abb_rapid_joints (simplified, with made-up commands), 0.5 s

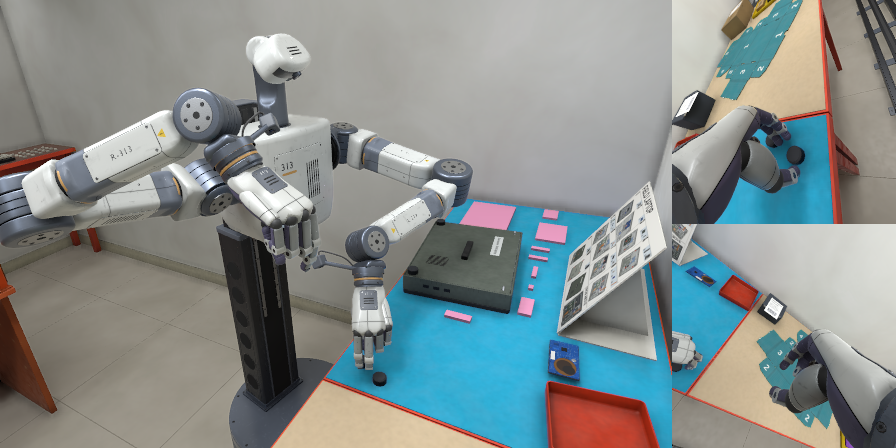R joints 149 77 -118 117 97 -79 29, 460 -340 336, 0 0 -100, 98 18 0, 15, tips 15 25 125, 15 68 125, 6 43 74, -10 41 66, -22 39 60. L joints 80 7 -99 102 47 -59 57, 439 -160 29, 0 0 -100, -64 77 0, 39, tips 15 -20 124, 23 -73 125, 6 -74 125, -10 -40 66, -21 -39 60. Torso joints 633. Base. Camera 867 -689 628, -61 67 -41, 75 66 -5
T_ROB_R: MoveAbsJ [148.9,77.3,-117.7,116.6,96.6,-78.9,29.0], v10, fine, tool0;
T_ROB_R: g_MoveTo 15.3;
T_ROB_R: Set_thumb [14.6,25.3,124.7];
T_ROB_R: Set_index [15.4,68.0,125.3];
T_ROB_R: Set_middle [6.3,43.1,74.3];
T_ROB_R: Set_ring [-9.8,40.5,66.4];
T_ROB_R: Set_little [-21.6,39.0,60.0];
T_ROB_L: MoveAbsJ [79.7,7.0,-98.8,102.5,47.1,-59.3,57.2], v10, fine, tool0;
T_ROB_L: g_MoveTo 38.5;
T_ROB_L: Set_thumb [15.1,-20.0,124.0];
T_ROB_L: Set_index [23.4,-73.5,125.0];
T_ROB_L: Set_middle [5.9,-73.6,125.5];
T_ROB_L: Set_ring [-9.8,-40.0,65.7];
T_ROB_L: Set_little [-21.3,-38.7,60.0];
Set_torso [632.9];
Set_base [0.0,0.0,0.0];

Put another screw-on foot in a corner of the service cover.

T_ROB_R: g_MoveTo 15.2;
T_ROB_R: Set_thumb [14.7,25.8,124.8];
T_ROB_R: Set_index [15.0,67.7,125.5];
T_ROB_R: Set_middle [6.3,43.2,74.5];
T_ROB_R: Set_ring [-9.8,40.6,66.5];
T_ROB_R: Set_little [-21.4,39.0,59.5];
T_ROB_L: MoveAbsJ [78.2,6.6,-99.7,101.9,45.1,-58.8,57.8], v30, fine, tool0;
T_ROB_L: g_MoveTo 33.5;
T_ROB_L: Set_thumb [15.1,-24.0,125.0];
T_ROB_L: Set_index [23.4,-69.5,125.9];
T_ROB_L: Set_middle [5.8,-68.6,125.5];
T_ROB_L: Set_ring [-9.8,-40.2,65.1];
T_ROB_L: Set_little [-21.1,-38.6,60.1];
